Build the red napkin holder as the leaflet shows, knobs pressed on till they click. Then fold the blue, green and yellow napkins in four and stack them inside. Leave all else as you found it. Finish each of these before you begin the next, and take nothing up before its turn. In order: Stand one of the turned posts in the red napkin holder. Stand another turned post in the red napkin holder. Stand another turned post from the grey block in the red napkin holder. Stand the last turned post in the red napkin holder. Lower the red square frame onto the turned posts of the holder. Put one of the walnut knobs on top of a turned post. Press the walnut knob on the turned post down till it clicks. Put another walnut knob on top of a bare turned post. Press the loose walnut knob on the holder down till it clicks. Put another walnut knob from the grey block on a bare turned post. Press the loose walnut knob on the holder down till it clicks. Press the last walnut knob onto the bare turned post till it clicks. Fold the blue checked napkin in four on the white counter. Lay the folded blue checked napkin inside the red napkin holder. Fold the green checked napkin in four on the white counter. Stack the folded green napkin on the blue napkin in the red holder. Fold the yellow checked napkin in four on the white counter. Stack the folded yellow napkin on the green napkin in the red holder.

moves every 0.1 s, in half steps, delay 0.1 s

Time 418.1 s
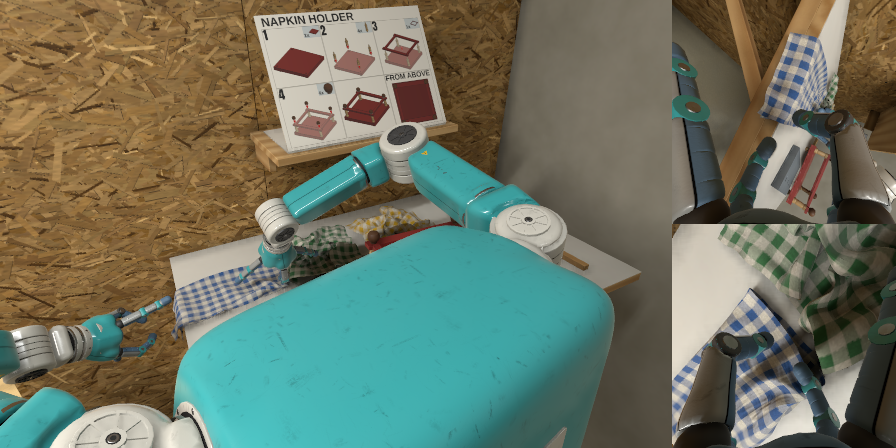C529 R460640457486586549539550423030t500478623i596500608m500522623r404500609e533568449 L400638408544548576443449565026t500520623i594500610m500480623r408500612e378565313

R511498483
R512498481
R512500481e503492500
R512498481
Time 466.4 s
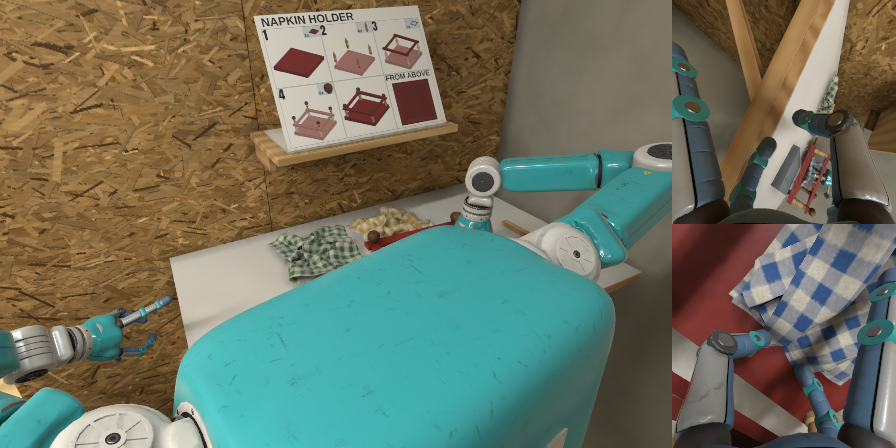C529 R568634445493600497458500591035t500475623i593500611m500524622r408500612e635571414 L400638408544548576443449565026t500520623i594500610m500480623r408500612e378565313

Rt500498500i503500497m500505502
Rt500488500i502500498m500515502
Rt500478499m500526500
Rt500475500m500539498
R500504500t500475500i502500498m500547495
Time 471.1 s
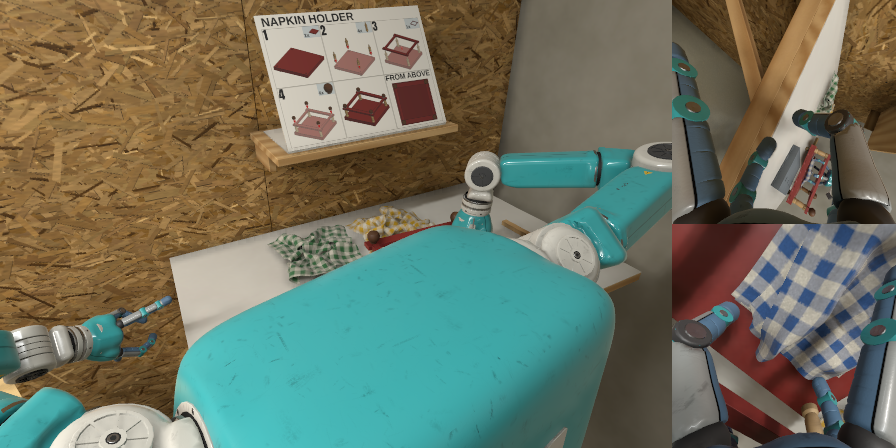C529 R567631446493600497458500591097t500441623i595500609m500552625r404500608e635571415 L400638408544548576443449565026t500520623i594500610m500480623r408500612e378565313

R501484499t500499500m500507499
R501490499
hold
hold
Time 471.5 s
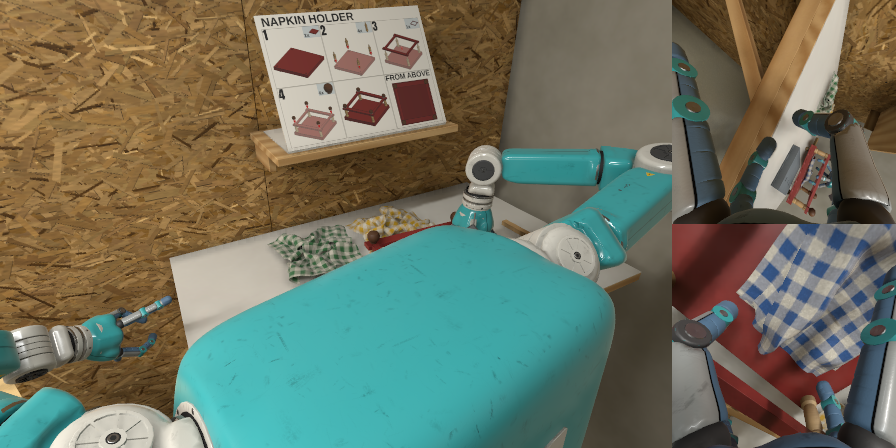C529 R568629446493600497458500591105t500440623i595500609m500559623r404500608e635571414 L400638408544548576443449565026t500520623i594500610m500480623r408500612e378565313

hold
R500498500
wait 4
R501496499501502499500
R503496497
R506496497500502497500
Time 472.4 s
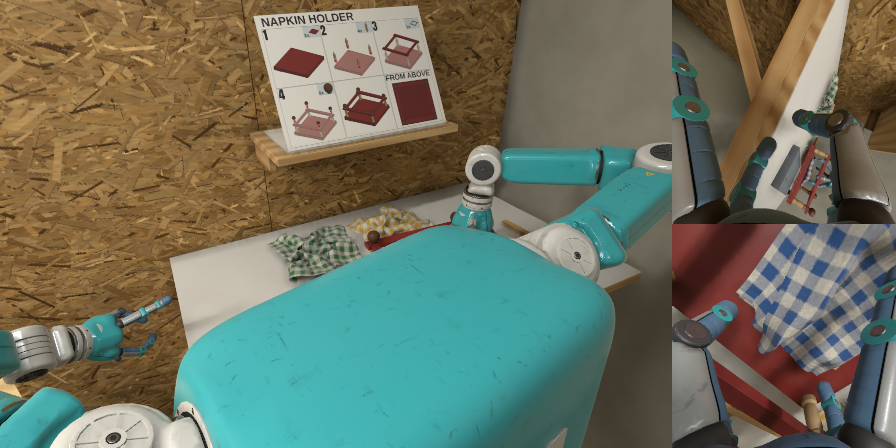C529 R568629446494600497459500591106t500440623i595500609m500559623r404500608e635571414 L400638408544548576443449565026t500520623i594500610m500480623r408500612e378565313

R506494497501502496500
R506494497501502496500
R506494497501504496500
R506494497501504496500
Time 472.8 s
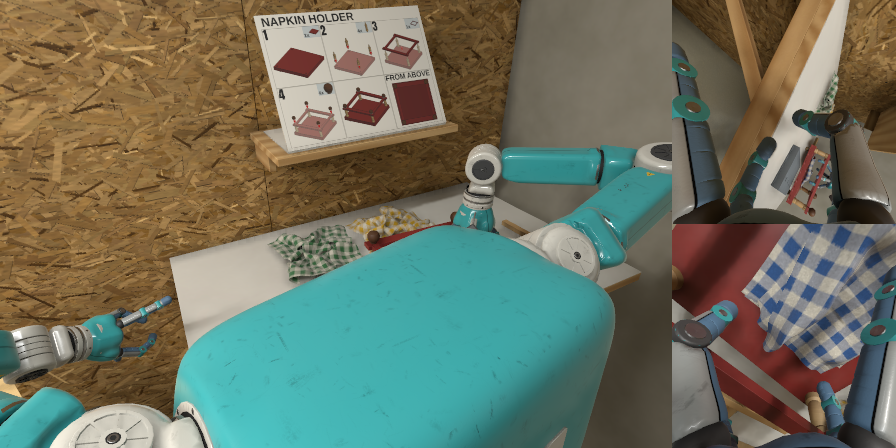C529 R569628445497600498461501592106t500440623i595500609m500559623r404500608e635571414 L400638408544548576443449565026t500520623i594500610m500480623r408500612e378565313

R506494497501502496500
R506494497501502496500
R504494498
R504494498501502499500
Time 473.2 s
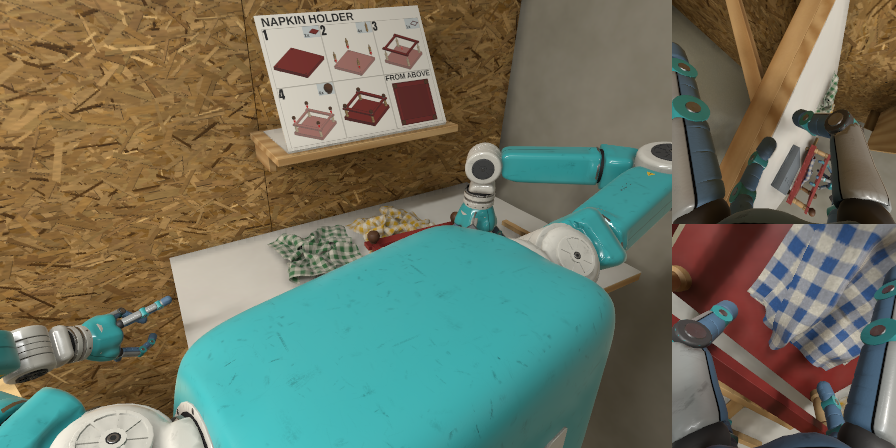C529 R570627445500600499463501593106t500440623i595500609m500559623r404500608e635571414 L400638408544548576443449565026t500520623i594500610m500480623r408500612e378565313

R504496498501502499500
R501498499
hold
hold
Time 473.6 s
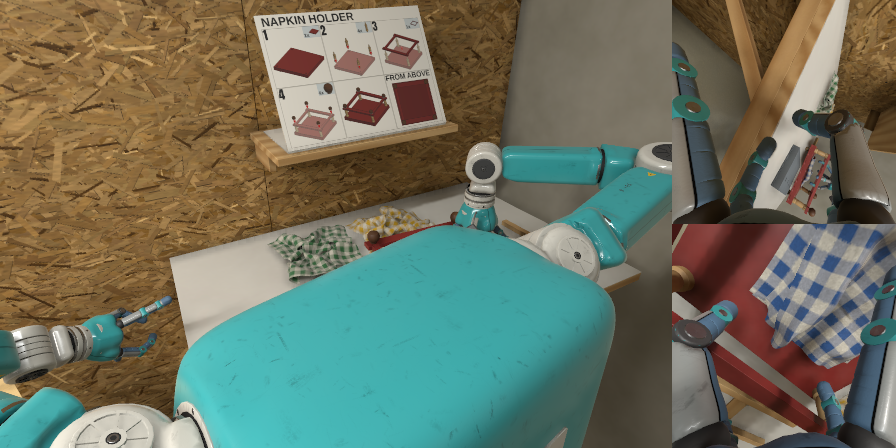C529 R570627445500600499463501593106t500440623i595500609m500559623r404500608e635571414 L400638408544548576443449565026t500520623i594500610m500480623r408500612e378565313

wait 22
Rt500503500m500499500
Rt500512500m500491500
Rt500513500m500489500
Rm500489500
Rt500505500m500489500
Rm500489500
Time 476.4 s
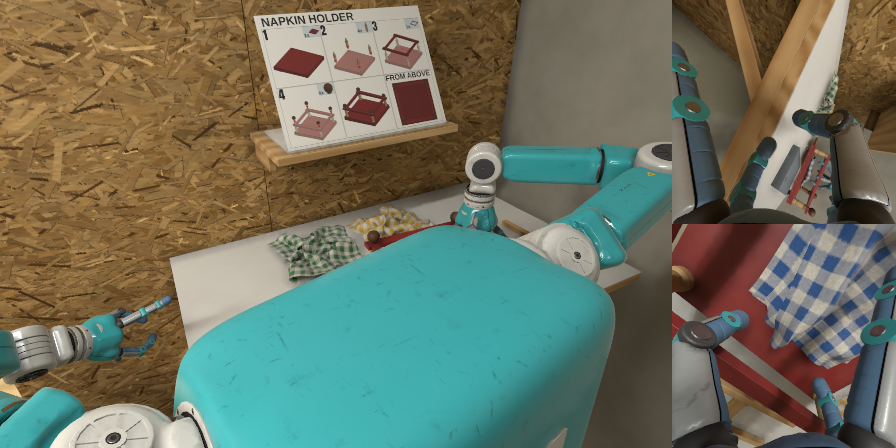C529 R570627445500600499463501593083t500453623i595500609m500549623r404500608e635571414 L400638408544548576443449565026t500520623i594500610m500480623r408500612e378565313

Rt500503500m500488500
Rt500506500m500488500
Rt500509500m500488500
Rt500512500m500487500
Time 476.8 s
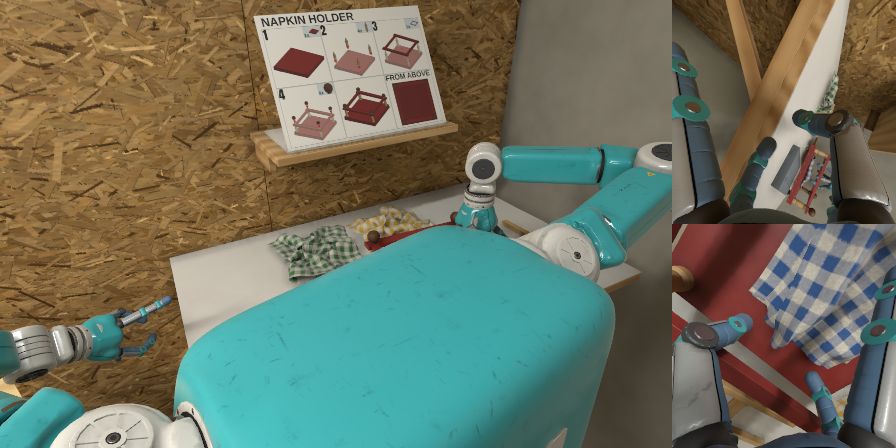C529 R570627445500600499463501593065t500457623i595500609m500536624r404500608e635571414 L400638408544548576443449565026t500520623i594500610m500480623r408500612e378565313

Rt500512500m500488500
Rt500512500m500494500
Rt500506500m500496499
Rt500514495i499500500m500479491r502500501
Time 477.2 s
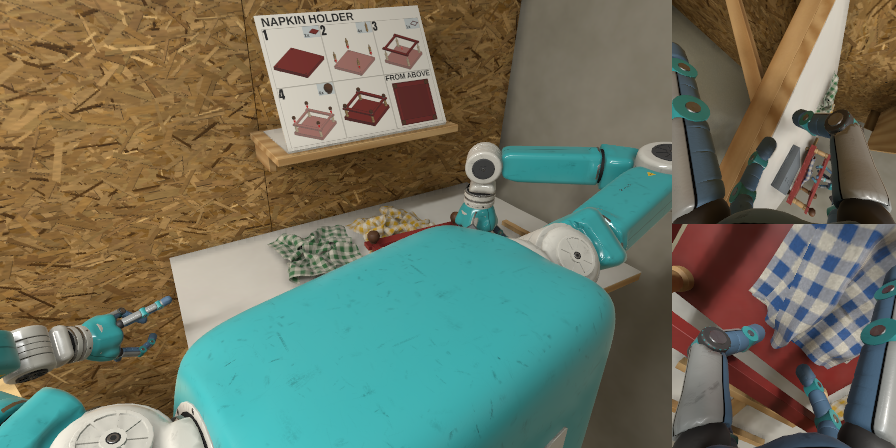C529 R570627445500600499463501593040t500471623i595500609m500525624r404500608e635571414 L400638408544548576443449565026t500520623i594500610m500480623r408500612e378565313

Rt500505500i501500499m500498500r500500499
Rt500511496i500500499m500485494r501500500
Rt500498502i503500497m500508503r499500499
Rm500507502
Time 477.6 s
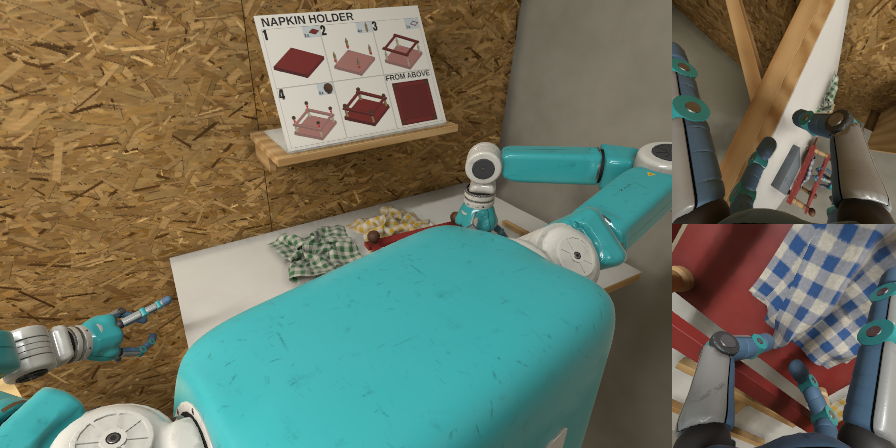C529 R570627445500600499463501593023t500479622i593500611m500516621r405500609e635571414 L400638408544548576443449565026t500520623i594500610m500480623r408500612e378565313

Ri502500498
Rr499500500
hold
Ri502500498
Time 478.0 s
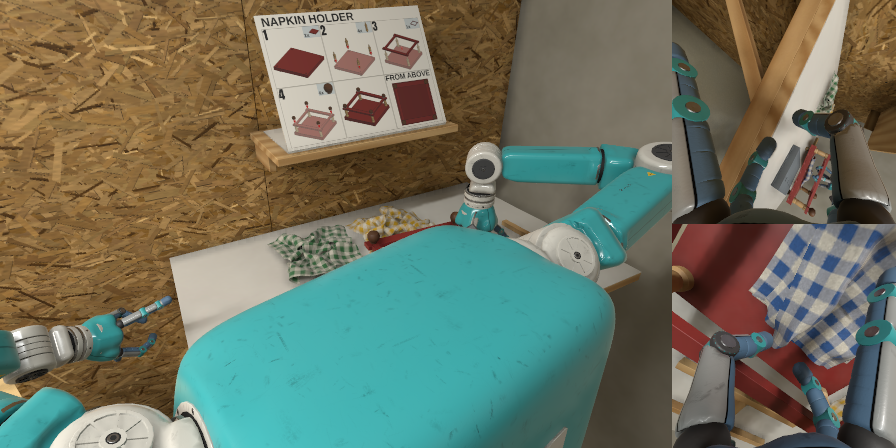C529 R570627445500600499463501593032t500477623i592500612m500522623r403500608e635571414 L400638408544548576443449565026t500520623i594500610m500480623r408500612e378565313

R501498499i502500498
R501502499i502500498
R501506496
R501510496
R501512496
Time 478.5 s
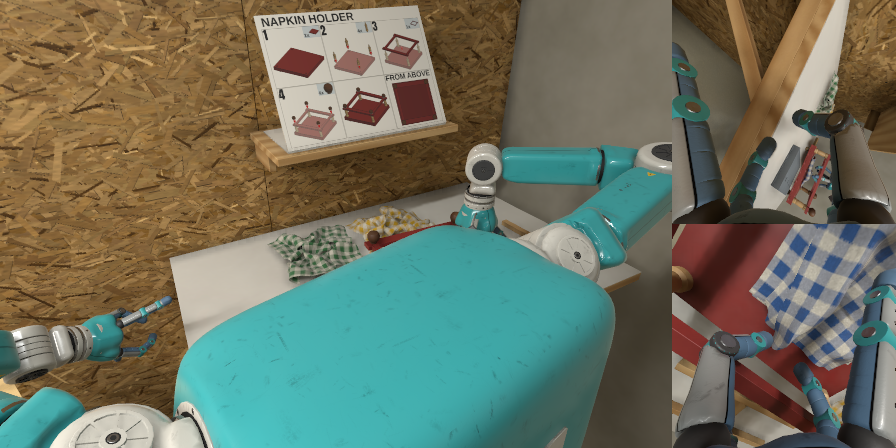C529 R570628445500600499463501593032t500477623i590500614m500522623r404500608e636571414 L400638408544548576443449565026t500520623i594500610m500480623r408500612e378565313

R501512496
R501512499
R501512499
R500510500
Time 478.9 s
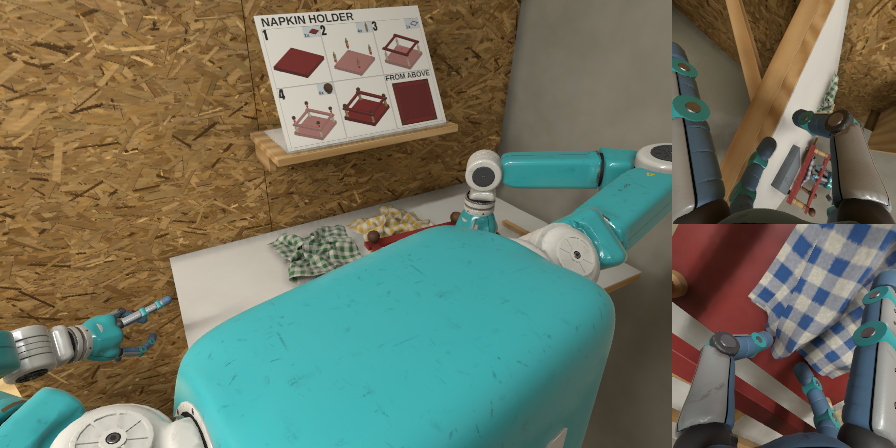C529 R570631444500600499463501593032t500477623i590500614m500522623r404500608e636571414 L400638408544548576443449565026t500520623i594500610m500480623r408500612e378565313

R501506499
R501502499
hold
hold
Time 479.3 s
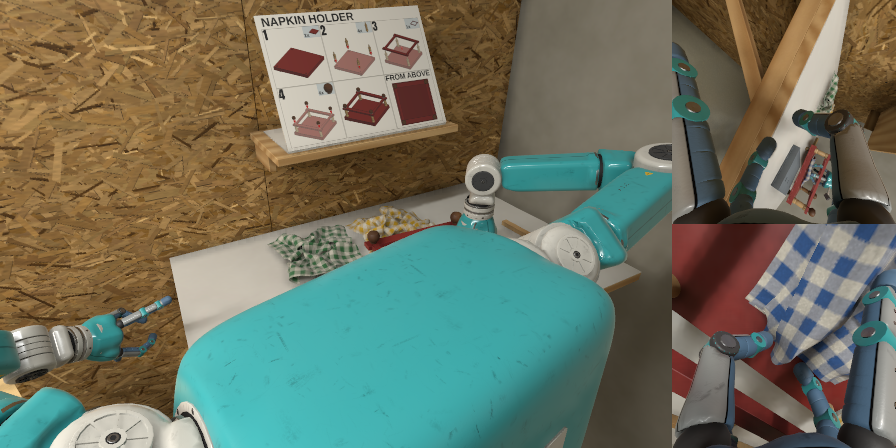C529 R570633444500600499463501593032t500477623i590500614m500522623r404500608e635571414 L400638408544548576443449565026t500520623i594500610m500480623r408500612e378565313

Rt500501500i506500495m500499500
Rt500505500m500496500
hold
Rt500505500m500496500
Rt500505500m500496500
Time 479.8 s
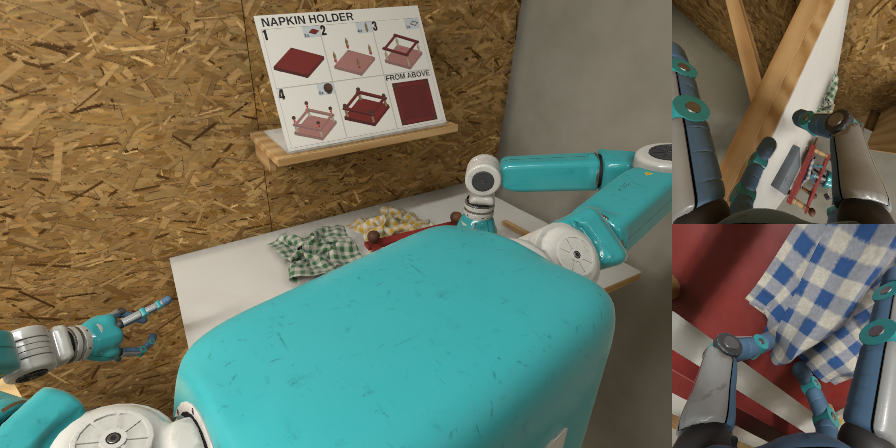C529 R570633444500600499463501593026t500481623i595500610m500520623r404500608e635571414 L400638408544548576443449565026t500520623i594500610m500480623r408500612e378565313

Rt500505500i501500499m500496500
Rt500505500m500496500
Rt500505500m500496500
Rt500505500m500496500
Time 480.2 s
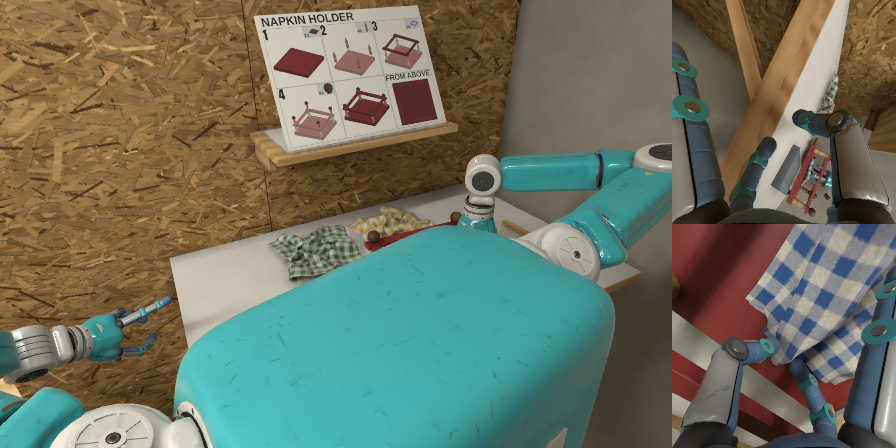C529 R570633444500600499463501593015t500487623i595500609m500516623r404500608e635571414 L400638408544548576443449565026t500520623i594500610m500480623r408500612e378565313

Rt500505500m500495500
Rt500505500m500495500
Rt500505500m500495500
Rt500505500m500495500
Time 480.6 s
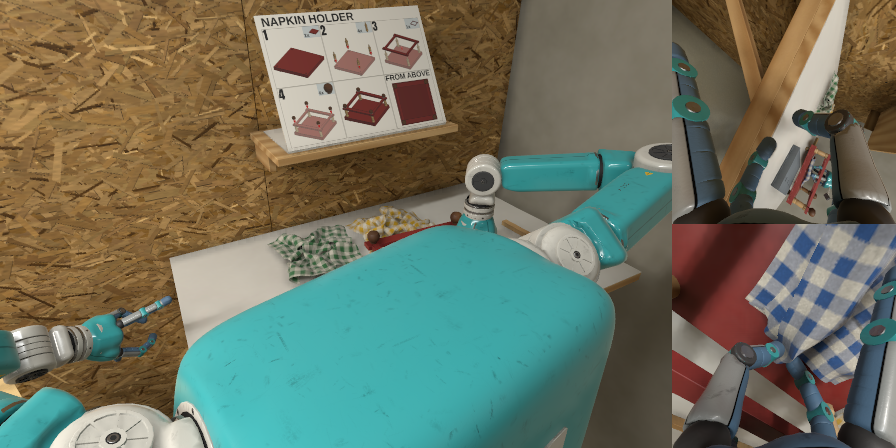C529 R570633444500600499463501593006t500492623i595500610m500511623r404500608e635571414 L400638408544548576443449565026t500520623i594500610m500480623r408500612e378565313

Rt500505500m500495500
Rt500505500m500494500
Rt500506499m500493500
Rm500491501
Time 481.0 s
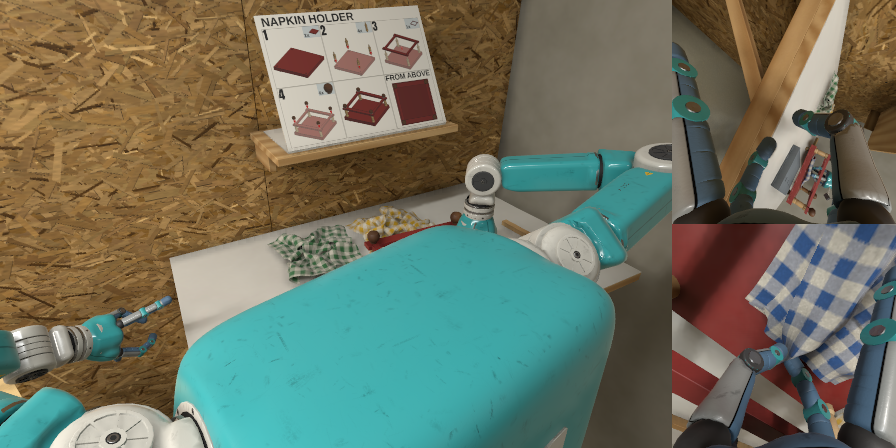C529 R570633444500600499463501593001t500495625i595500610m500509625r404500608e635571414 L400638408544548576443449565026t500520623i594500610m500480623r408500612e378565313

Rt500516491i500500499m500479488r501500501
Rt500530476i498500501m500459461r503500503
Rt500539459i496500503m500452431r506500505
Rt500539458i495500504m500451429r506500505
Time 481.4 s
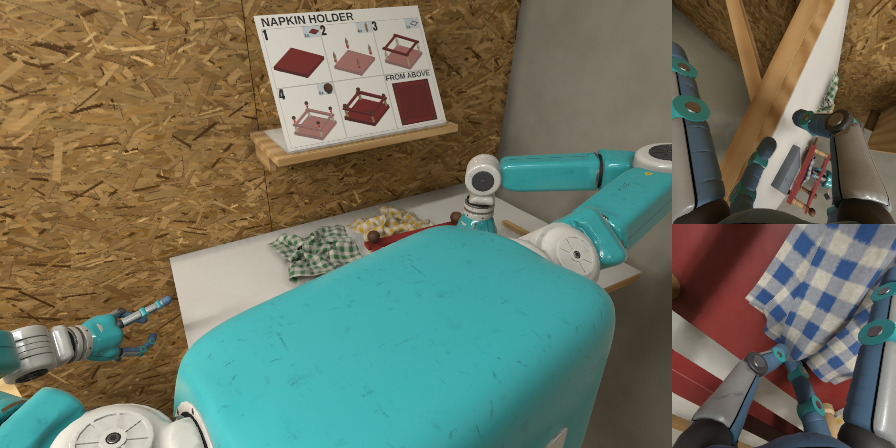C529 R570633444500600499463501593000t500498624i592500612m500510627r405500610e635571414 L400638408544548576443449565026t500520623i594500610m500480623r408500612e378565313

Ri496500503m500450430r506500505
Ri497500502r505500504
Rr505500504
Ri499500500
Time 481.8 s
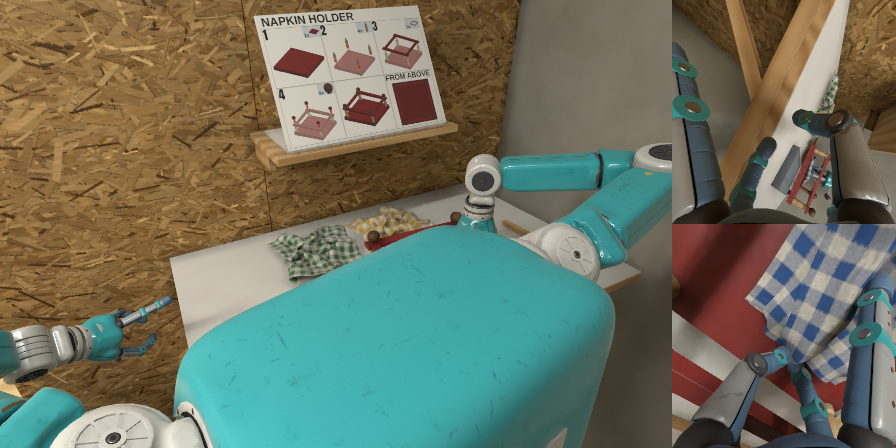C529 R570633444500600499463501593000t500499623i586500617m500510627r411500614e635571414 L400638408544548576443449565026t500520623i594500610m500480623r408500612e378565313

Rr503500502
hold
R500496497499500499500
R501492493496500499500r501500501
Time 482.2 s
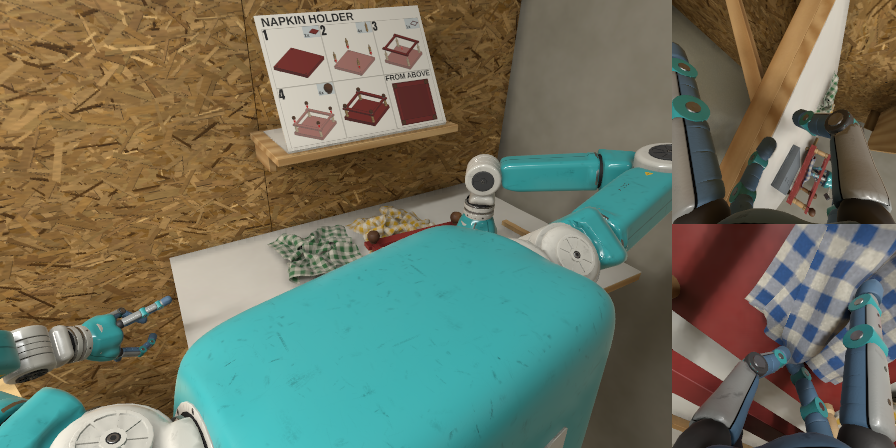C529 R570633444501600499463501593000t500499623i581500620m500510627r415500618e635571414 L400638408544548576443449565026t500520623i594500610m500480623r408500612e378565313

R504490490494500497500r502500501
R507492487493500496500r501500501
R505494486493500496500
R504498484493500496500r498500498
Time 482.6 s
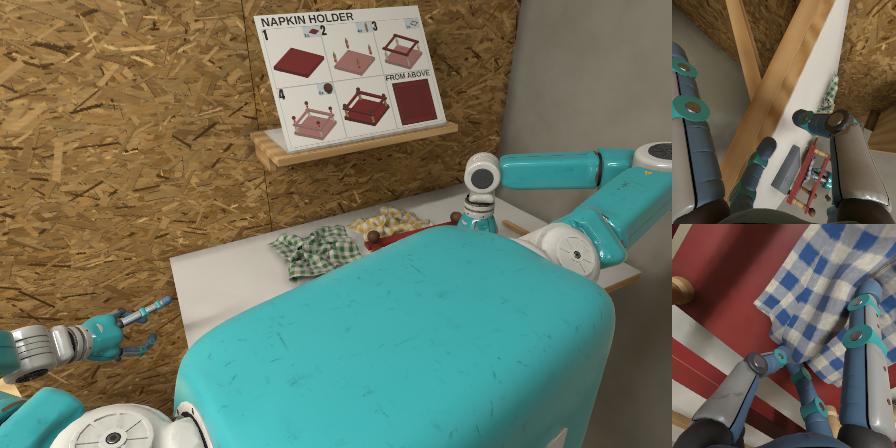C529 R571632442502600495464505593000t500499623i581500620m500510627r418500619e635570415 L400638408544548576443449565026t500520623i594500610m500480623r408500612e378565313

R505498483493500496500
R508500483494500497500
R506500484494500497500
R506498484494500497500
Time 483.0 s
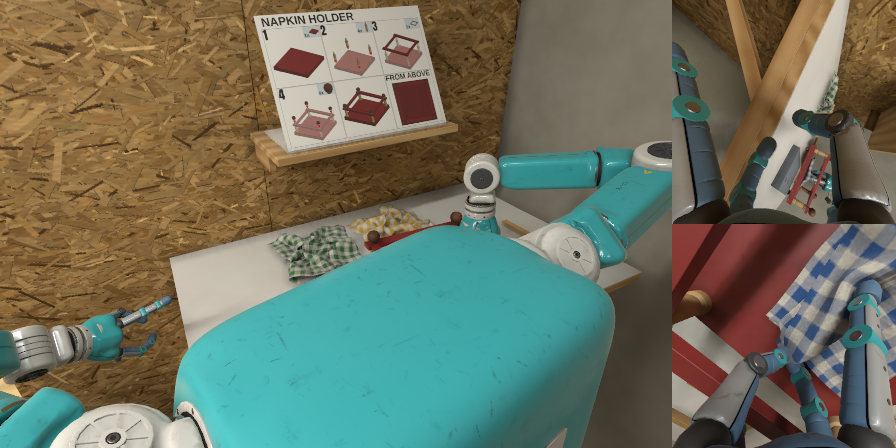C529 R572632439505599490464511593000t500499623i581500620m500510627r419500620e635570415 L400638408544548576443449565026t500520623i594500610m500480623r408500612e378565313

R506498484493500496500
R505500486494500497500
R502500489496500499500
R502498491
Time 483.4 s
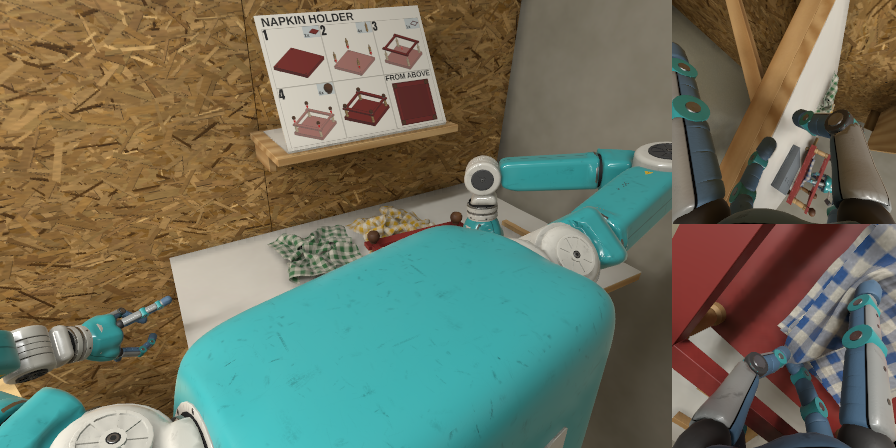C529 R573632436507599486464516592000t500499623i581500620m500510627r420500620e635570414 L400638408544548576443449565026t500520623i594500610m500480623r408500612e378565313

hold
hold
hold
R500500500497500500500
R500500497496500502500
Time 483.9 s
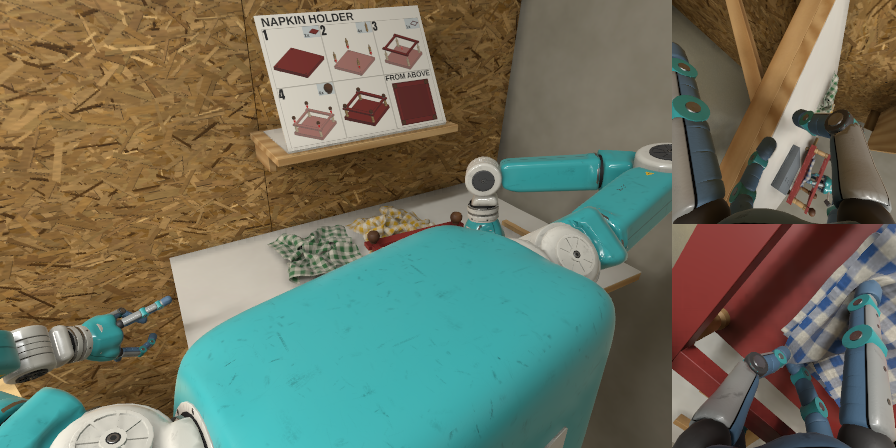C529 R573632435507599485464517592000t500499623i581500620m500510627r420500620e636571414 L400638408544548576443449565026t500520623i594500610m500480623r408500612e378565313

R497500494494500503500
R495502493493500505500
R497502494494500503500
R498500496497500503500
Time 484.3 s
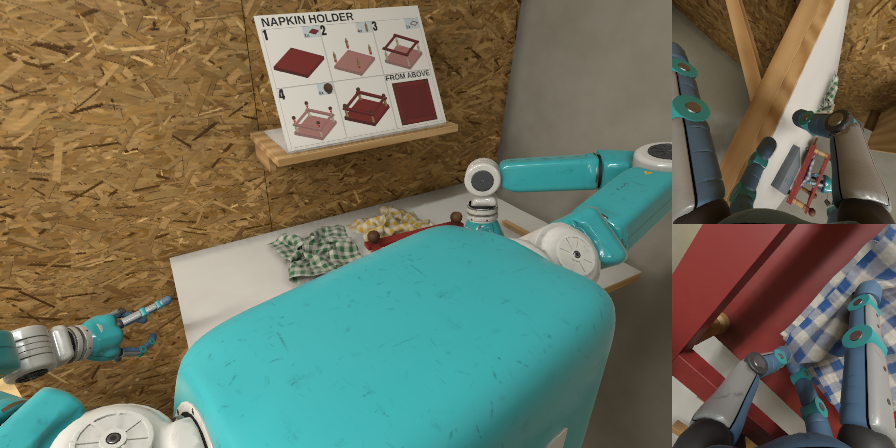C529 R573633434505598480464521591000t500499623i581500620m500510627r420500620e635570415 L400638408544548576443449565026t500520623i594500610m500480623r408500612e378565313

R500502497499500501500
hold
hold
R500498500
hold
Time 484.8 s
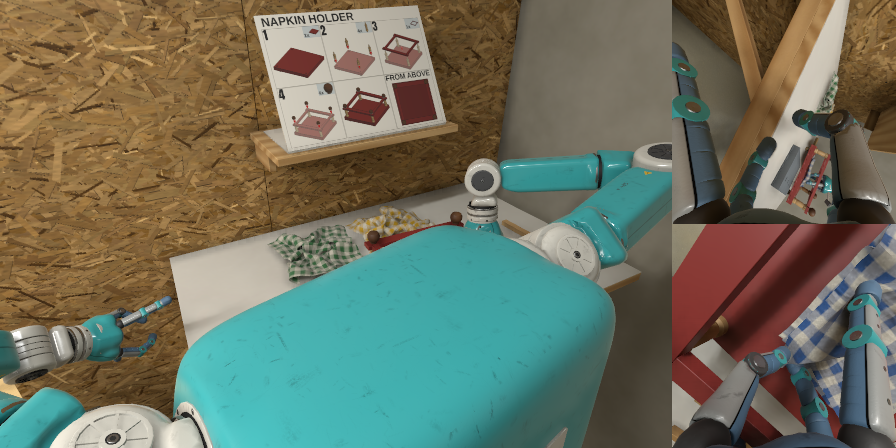C529 R572633433504598479464521591000t500499623i581500620m500510627r420500620e635571414 L400638408544548576443449565026t500520623i594500610m500480623r408500612e378565313

Rt500537460
hold
Ri502500499r498500499
Rt500532468i505500496m500452443r494500496
R501498499t500513487i512500492m500469474r488500492
Rt500491498i510500493m500497493r490500493
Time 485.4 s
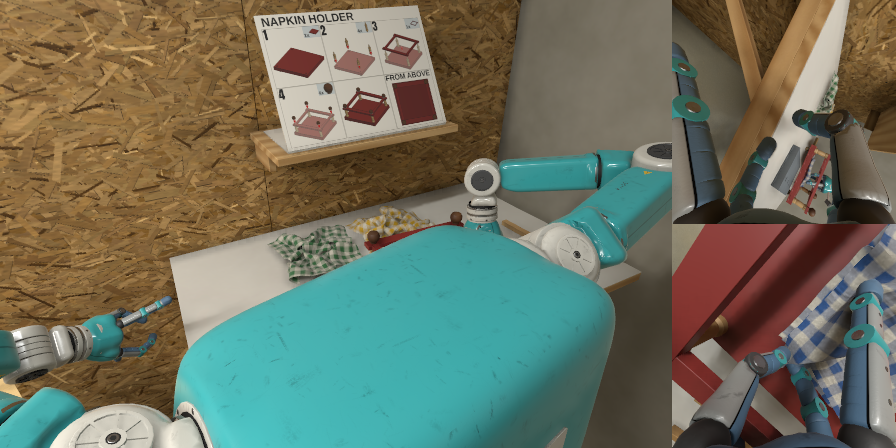C529 R572633434504598479464521591000t500499623i583500619m500510627r417500619e635571415 L400638408544548576443449565026t500520623i594500610m500480623r408500612e378565313

Rt500485500i514500489m500505496r487500490
Rt500484501m500507497
Rt500487502i506500495m500509500
Rt500496501m500505501
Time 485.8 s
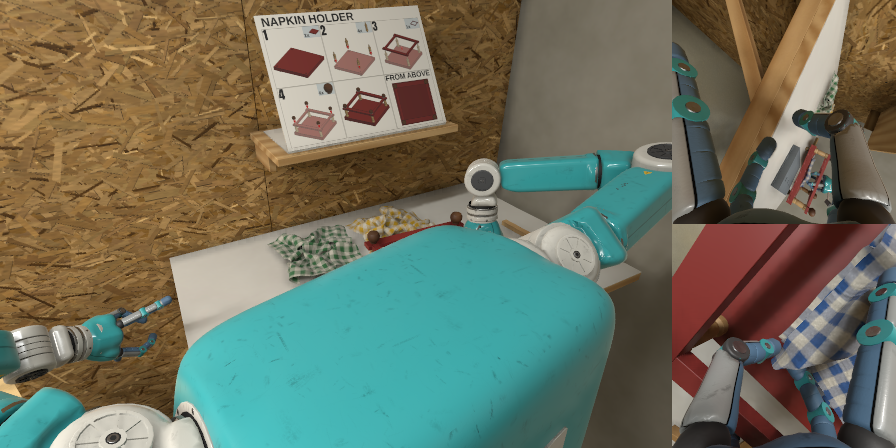C529 R572633434504598479464521591015t500485623i593500611m500513622r406500611e635571415 L400638408544548576443449565026t500520623i594500610m500480623r408500612e378565313

Rt500501500i503500497m500501501
Ri502500498
Rt500502500
Ri502500498
hold
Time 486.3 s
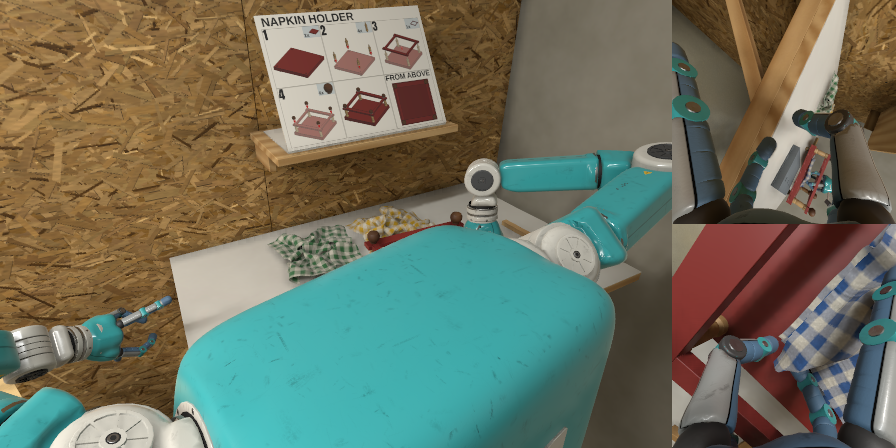C529 R572633434504598479464521591018t500484623i595500610m500516623r404500609e635571415 L400638408544548576443449565026t500520623i594500610m500480623r408500612e378565313

hold
R501496499
R500494497
R499488499
R499478501
R500472503
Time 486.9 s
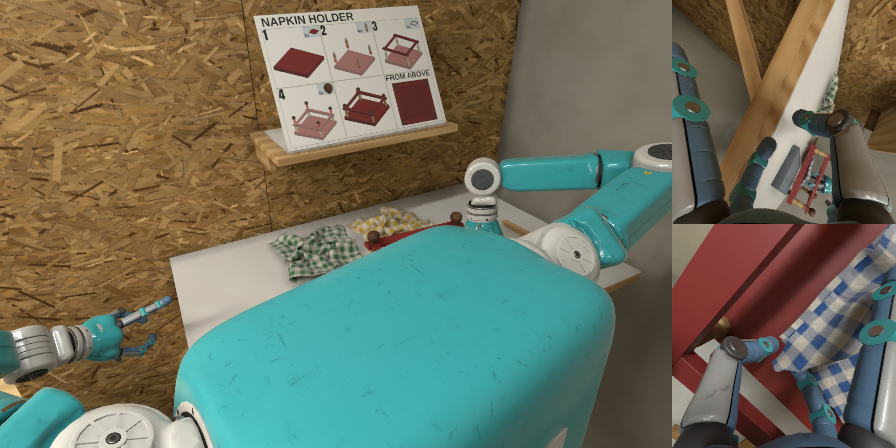C529 R572632433504598479463521591018t500484623i595500610m500516623r404500609e635571414 L400638408544548576443449565026t500520623i594500610m500480623r408500612e378565313

R499468501
R497460503503500500500
R496454504508500500500
R495448506510500501500
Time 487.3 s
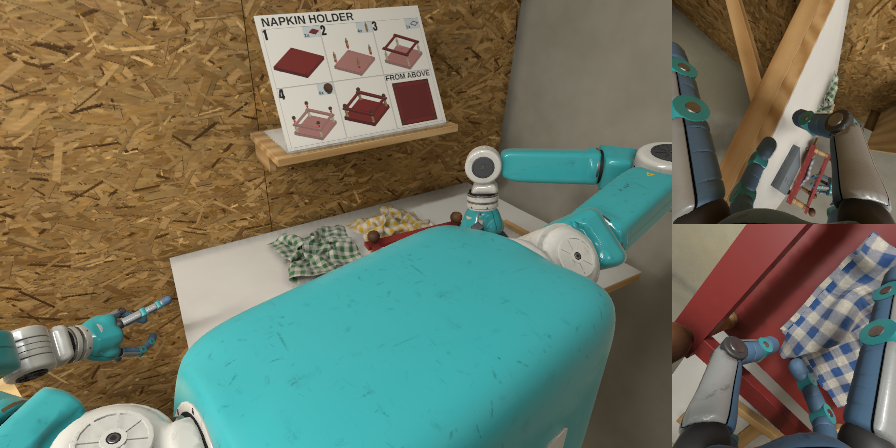C529 R572624434504598481464520591018t500484623i595500610m500516623r404500609e635571415 L400638408544548576443449565026t500520623i594500610m500480623r408500612e378565313

R495444506510500501500
R496446507511500500500
R496450507510500498500
R496460504508500500500
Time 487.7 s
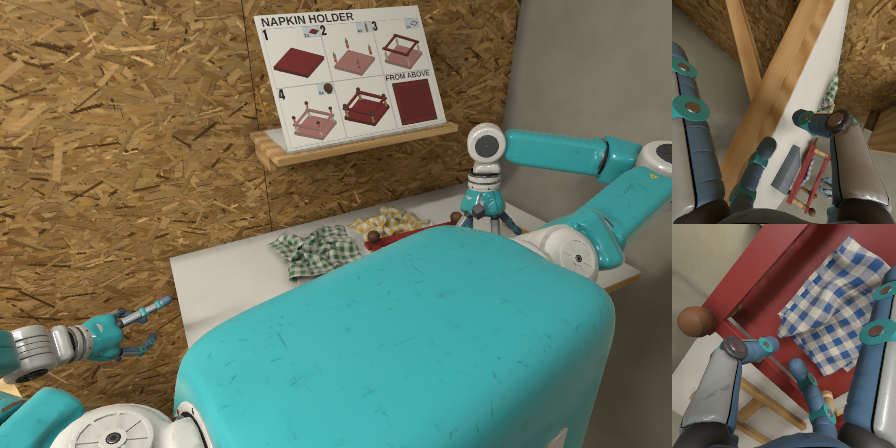C529 R571614436504599488464513592018t500484623i595500610m500516623r404500609e635571415 L400638408544548576443449565026t500520623i594500610m500480623r408500612e378565313

R497472503
R500484500
hold
hold
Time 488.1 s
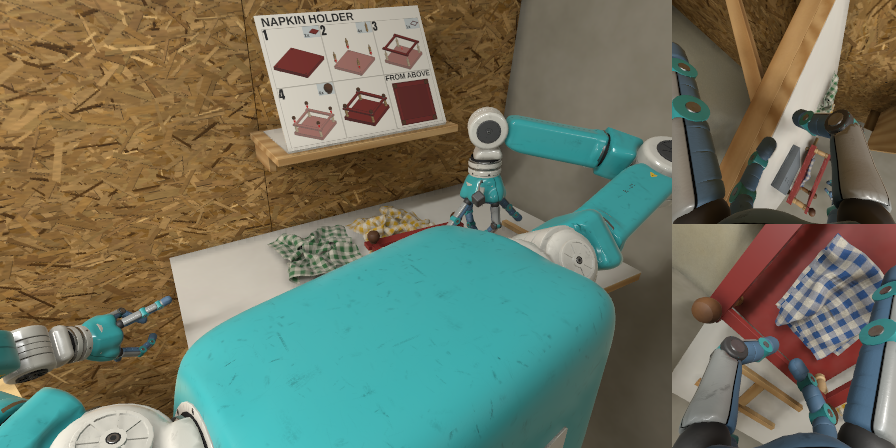C529 R570608437504600492464509593018t500484623i595500610m500516623r404500609e634570416 L400638408544548576443449565026t500520623i594500610m500480623r408500612e378565313

R497494500501500501500t500498500m500502500 L500488497500498503500
R493486502504502501500t500496500m500504500 L501478496499496507500
R486476503504504501500 L502462491495494512500
R479466505506506503500 L502450489492492517500
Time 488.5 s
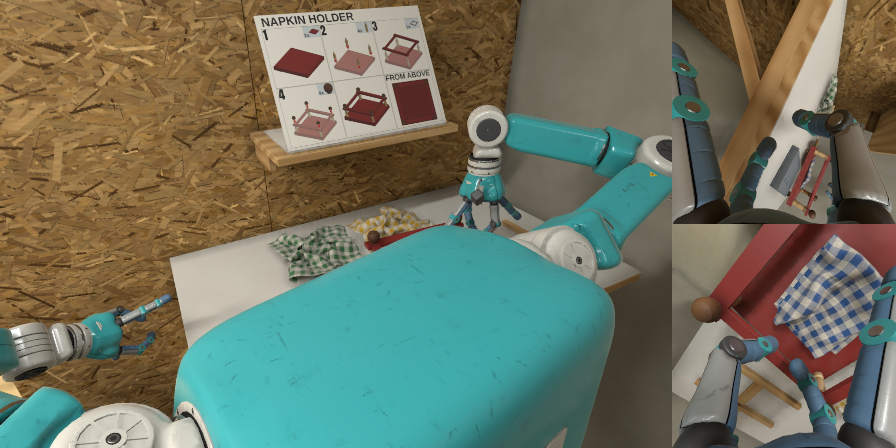C529 R569606437503600493464507593022t500482623i595500610m500517623r404500609e633568417 L400636408540550577443448564026t500520623i594500610m500480623r408500612e378560311

R473460505510506504500 L504438487491490524500
R469460504510508504500 L507434487490490529500
R466466507507508504500 L509440490490488529500
R466474510507506504500 L514452494490488529500
